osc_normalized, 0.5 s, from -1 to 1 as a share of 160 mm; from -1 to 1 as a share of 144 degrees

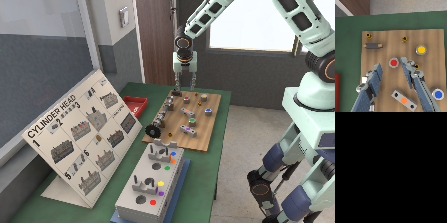R 472 -278 111, -2 -38 -93, -100 5 0, 44. Base. Camera 532 778 688, 2 -83 -56, -100 1 -6

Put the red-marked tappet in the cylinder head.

[-0.027, -0.047, -0.278, 0.000, 0.000, 0.000, 0.36, 0.000, 0.000, 0.000]
